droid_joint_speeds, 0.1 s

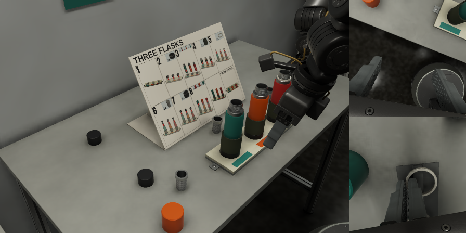R joints 91 29 -124 112 -58 -11 -87, 442 -228 22, 0 0 -100, 97 -23 0, 5. L joints 131 62 -121 132 -73 5 -35, 442 376 272, 26 -6 -96, -21 -98 0, 74. Torso joints 759. Base. Camera 413 944 687, 34 -74 -58, -91 -42 0

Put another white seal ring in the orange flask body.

[0.15, -0.06, 0.07, 0.04, -0.11, 0.15, 0.11, 0.94, 0.00, 0.00, 0.00, 0.00, 0.00, -0.01, -0.01, 0.33, 0.002, 0.000, 0.000, 0.00]
